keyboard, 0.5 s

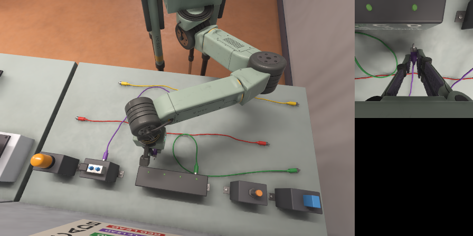R -82 613 132, -1 100 -8, -99 0 14, 14. Base. Camera 677, -1 93 38, 100 1 0

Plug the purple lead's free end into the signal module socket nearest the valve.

> a4 s27 x14
